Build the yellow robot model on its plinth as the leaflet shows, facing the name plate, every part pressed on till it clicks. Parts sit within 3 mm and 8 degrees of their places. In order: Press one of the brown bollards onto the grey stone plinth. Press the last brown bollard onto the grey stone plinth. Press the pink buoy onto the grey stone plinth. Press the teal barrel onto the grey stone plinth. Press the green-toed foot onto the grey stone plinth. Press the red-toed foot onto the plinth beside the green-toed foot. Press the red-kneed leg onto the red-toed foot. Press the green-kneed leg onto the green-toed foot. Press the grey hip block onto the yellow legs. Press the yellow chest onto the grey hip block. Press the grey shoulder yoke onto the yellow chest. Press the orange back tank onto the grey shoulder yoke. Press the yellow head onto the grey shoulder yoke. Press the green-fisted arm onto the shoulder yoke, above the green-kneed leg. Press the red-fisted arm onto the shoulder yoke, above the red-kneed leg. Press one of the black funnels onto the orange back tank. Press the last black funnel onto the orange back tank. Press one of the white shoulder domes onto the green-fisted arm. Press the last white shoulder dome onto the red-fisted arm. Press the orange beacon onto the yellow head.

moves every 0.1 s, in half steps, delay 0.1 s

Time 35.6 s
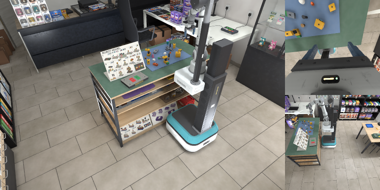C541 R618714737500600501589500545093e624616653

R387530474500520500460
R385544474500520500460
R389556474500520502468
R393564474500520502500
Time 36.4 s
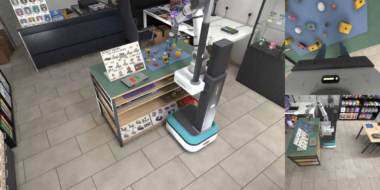C541 R578735729500600501597500523043e611619661

R447600487500510500500
R464594492500506500500
R482578495500504502500
R492558498
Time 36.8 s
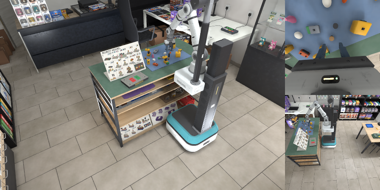C541 R568755727501600500599499516043e600626672

R498532498
hold
hold
hold
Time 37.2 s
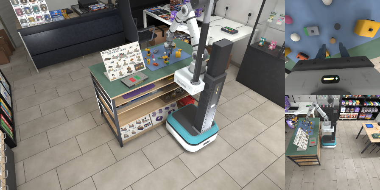C541 R568761726500600501599500516043e597629676

hold
R500520500
R502542498
R502562498
R502566498
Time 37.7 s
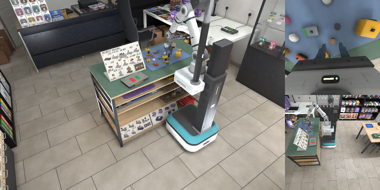C541 R568764726499600500599500516043e596631679

R500558498
R500544498
R500522500
hold
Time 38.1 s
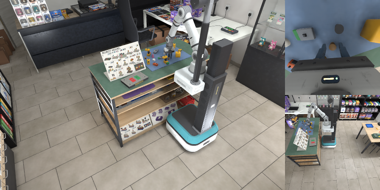C541 R568776726500600500599500516043e592637686

R500500500
hold
hold
R500498500500500498460
R500498500500500500460
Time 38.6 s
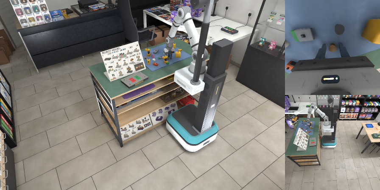C541 R568777726499600501599500516043e592638686

R500500500500500500460
R502500500500500500462
hold
hold
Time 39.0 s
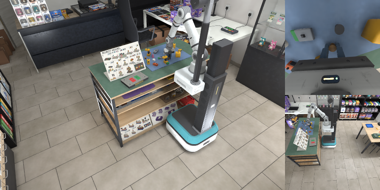C541 R568777726500600500599500516024e592638686

R500484500
R498458498
R494422494
R489394485500498500500
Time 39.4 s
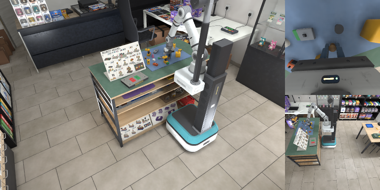C541 R568774726500600501599500516024e593636684

R476384471500494500500
R461390450498492500500
R444408429498488500500
R431428414498486500500
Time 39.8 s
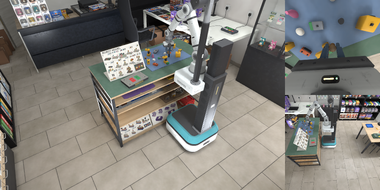C541 R562750719500600501598500519024e599623664

R423452404500484500500
R417472399498482500500
R415488397498482500500
R415498397498482500500
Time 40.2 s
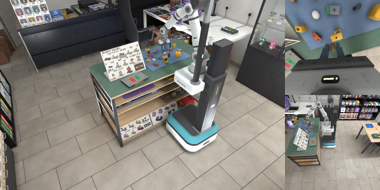C541 R548741702500600501596500529024e598620655

R416508395500482502500
R416516395498482502500
R416524395498482502500
R415532397498482500500
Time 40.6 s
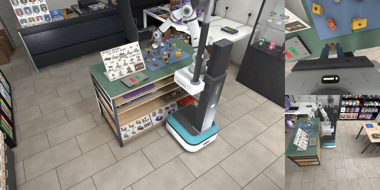C541 R532742682500600501591500541024e591621648

R417538397500482502500
R417542399500484502500
R419546400498484502500
R421552402498484500500
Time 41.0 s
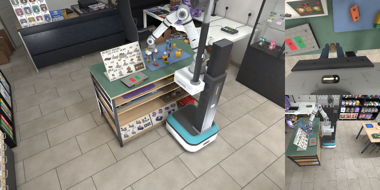C541 R515748662500600501586500551024e579625643

R427558410498484500500
R434562420500486502500
R453562441500490502500
R474558469
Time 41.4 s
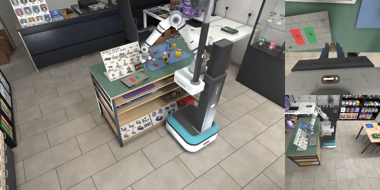C541 R500759644500600500580499560024e564634636

R491544489
R498524498
hold
hold
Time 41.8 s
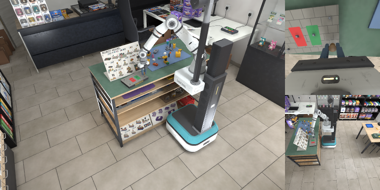C541 R497767640500600500579500562024e558639635

hold
R504504496498498500500
R506510492
R506512492
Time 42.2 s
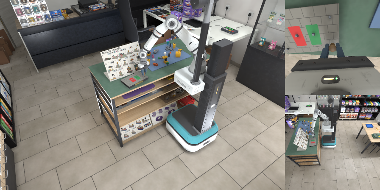C541 R497768639500600500578500562024e558639635

R502512496
R500514500
R500516500
R500518500
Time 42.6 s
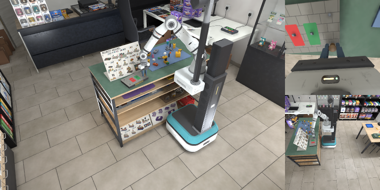C541 R497771639500600499578500562024e556640635

R500524500
R500532500
R500540498
hold
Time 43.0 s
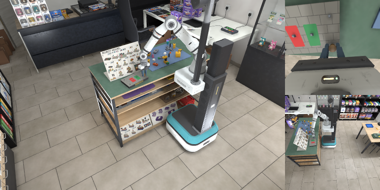C541 R497771639499600500578501562024e556641635

hold
R507518490
R509508488
R509504488
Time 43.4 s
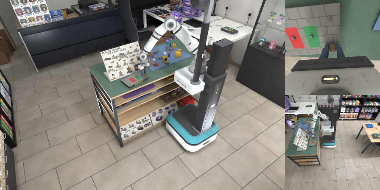C541 R496772640499600500578501562023e555642635

hold
hold
R502504498
R502510498
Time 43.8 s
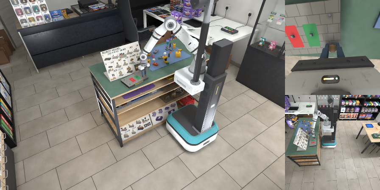C541 R497773639499600500578501562023e555641635

R502520498
R502532498
R502534498
R504530498
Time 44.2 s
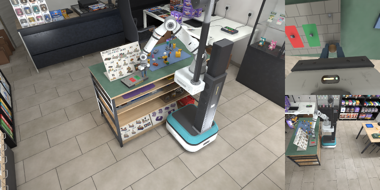C541 R497773639499600500578501562023e554642635

R504516498
R504502498
R504498498
hold
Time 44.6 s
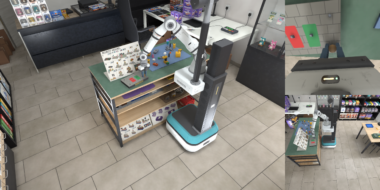C541 R497773639499600500578501562023e555642635

hold
R504482498
R504470498
R502468500
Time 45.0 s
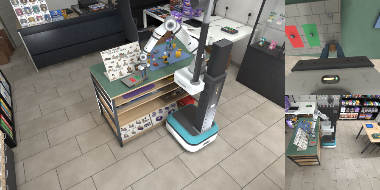C541 R497772639500600500578501562023e555641635

R500486500
hold
hold
hold
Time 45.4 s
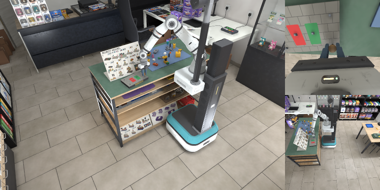C541 R497769638500600499578501562023e558639634

R500502502512500509500
R498500504523502519500
R498498502531500526500
R498496502533500528500
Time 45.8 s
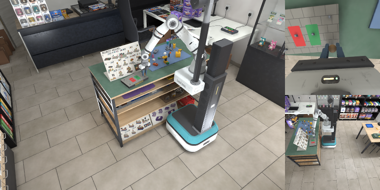C541 R497769639492599509579501562023e559638632

R498498502529500524500
R498496500523500521500
R498496500515500513500
R498498500508500506500
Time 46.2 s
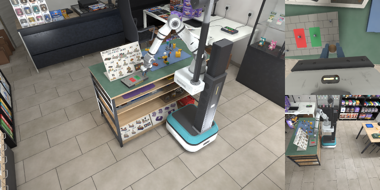C541 R497768639476593528578501562023e561636626

hold
hold
hold
R502504498
R504510496498502500500
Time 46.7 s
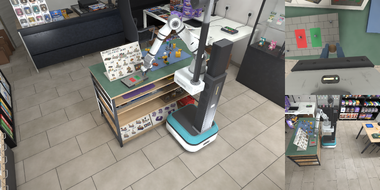C541 R497768639476593529578501562023e561636625

R502514496
R500514498
R500514500
R502516500
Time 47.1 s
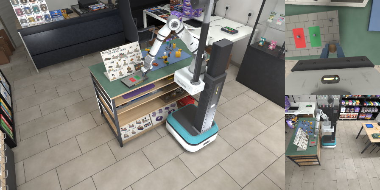C541 R497771639476593529579501561023e560637625

R502518500
R500520500
R500526500
R500536500
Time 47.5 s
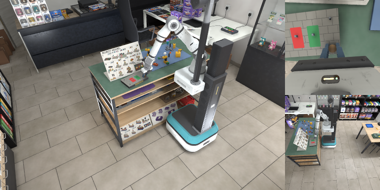C541 R497773639476592529579501561023e558639625

R500538500
R500536500
R500522500
R500508500
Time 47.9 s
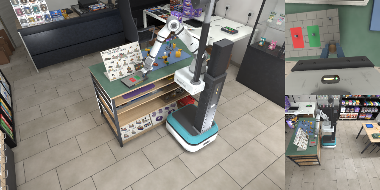C541 R497773639475592530579501561023e558639624

R500504500
hold
hold
R500508500
R500514500
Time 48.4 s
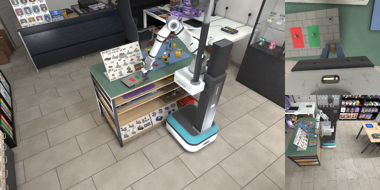C541 R497773639476593529579501561023e558639625

R500530500
R500546500
R500548500
R500546500
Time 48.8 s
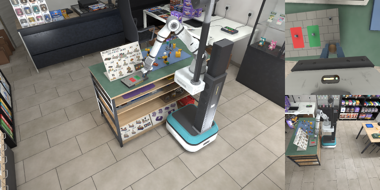C541 R497773638475592531579501561023e557639624

R494504500500500500500
hold
hold
hold
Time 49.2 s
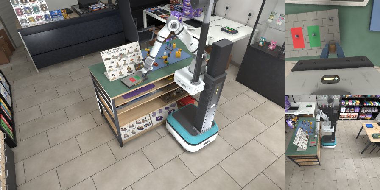C541 R497773639475592531579501561023e558639624

hold
R498500500
hold
hold
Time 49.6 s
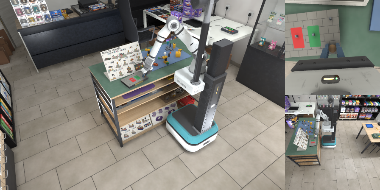C541 R497773639475592531579501561023e558639624

hold
R498502500500500500520
hold
hold
hold
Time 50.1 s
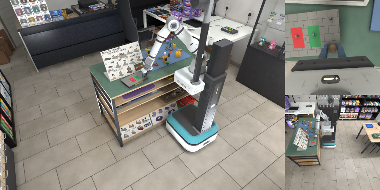C541 R497773638475592531579501561034e558639624

R502500502498500498500
R502502502490500491500
R500502500481500483500
R500502500473500477500
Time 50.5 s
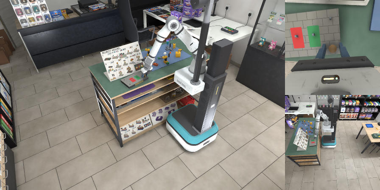C541 R497773639478594527579501561043e558639626

R500502498471500476500
R502502496471500478500
R502500494475500481500
R502498496481500485500
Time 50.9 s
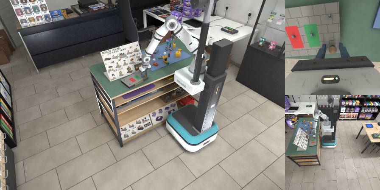C541 R497773638492599510579500561043e557640631

R500498498487498489500
hold
hold
hold
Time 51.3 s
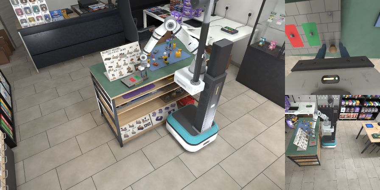C541 R497773638499600500579500562043e555642634

R504496496
R508494494
R506494494
hold
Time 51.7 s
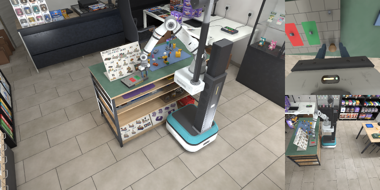C541 R498772637499600500579500562043e556641634

hold
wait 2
R500500500498500500460
R500500500498500500460
R500500500500500500460
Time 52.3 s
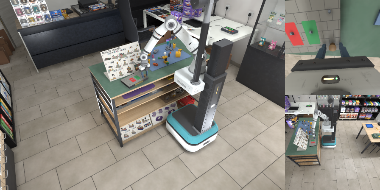C541 R498772637499600500579501562041e556641634

hold
hold
hold
R500504500
R500510500
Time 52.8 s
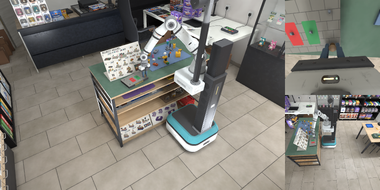C541 R498772637500600500579500562023e556641634

R500518500
R500526500
R500528500
R500528498
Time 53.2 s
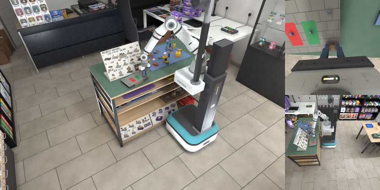C541 R498772637499600500579501562023e555641634

R500522498
R500510498
R500504498
hold
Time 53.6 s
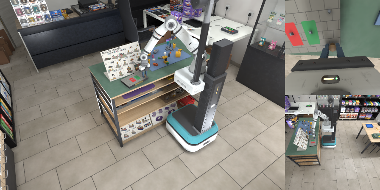C541 R498772637499600500579501562023e556641634

hold
R500500500
hold
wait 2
R500500500500500500520
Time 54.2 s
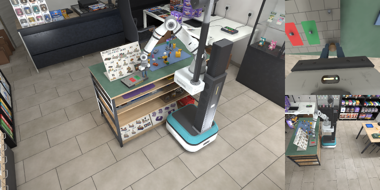C541 R498772637499600500579501562023e556641634

hold
hold
hold
R500498500
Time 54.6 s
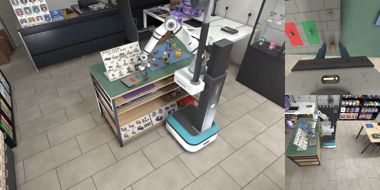C541 R498772637499600500579501562043e556641634

R500478500
R502452502
R519426519500498500500
R544412542500494500500
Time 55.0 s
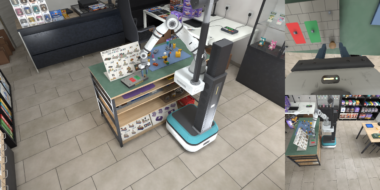C541 R499766637499600500579501562043e558639634

R565412564500490500500
R576420574500486500500
R578430580500484498500
R577434586500482498500
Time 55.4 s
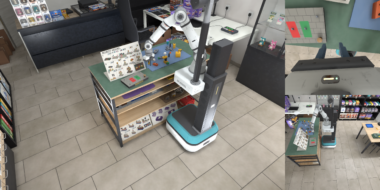C541 R512750650499600499574501568043e575627638

R567440596500478498500
R554444605502476498500
R526454616502476498500
R501464622502478500500
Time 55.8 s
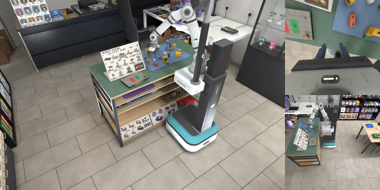C541 R524738669499600500563501578043e590620642

R477478627500480500500
R461490628500480498500
R449504627502482498500
R445514625502484500500
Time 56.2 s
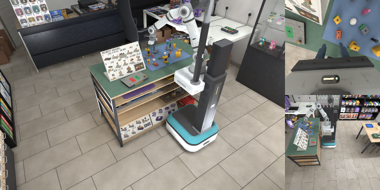C541 R520733694500600499551501586043e588623652

R445524621502486500500
R446534619502486500500
R446552613502488500500
R450568605500490500500
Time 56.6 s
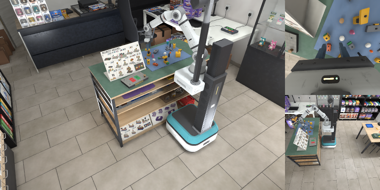C541 R510738718500600500542500591043e576634666

R461582584500492502500
R473588561502494502500
R484580535502496502500
R491566518
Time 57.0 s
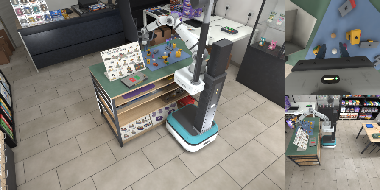C541 R503754733500600499537500593043e566650680

R498542506
hold
R500502500
hold
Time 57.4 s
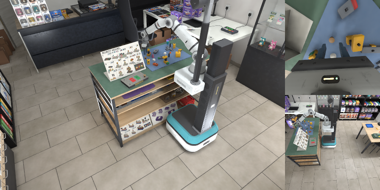C541 R502761735499600500537500593043e563655683

hold
R498520498
R496540496502498500500
R496560496
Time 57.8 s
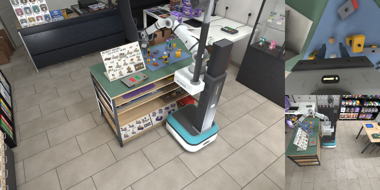C541 R502763735499600500537500593043e563656683

R496562498
R500556498
R498542500
R500522500
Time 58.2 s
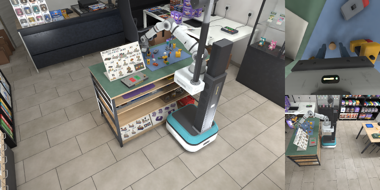C541 R501775735500600501536500593043e559662685

hold
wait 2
R500500500500500500460
R500500500500500500460
R500500498500500500460
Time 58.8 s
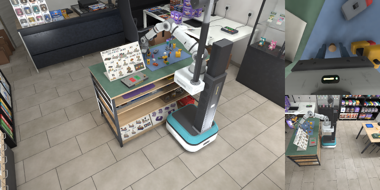C541 R501777735499600501536500593043e559664686

R500500498500500500464
hold
hold
R500494500
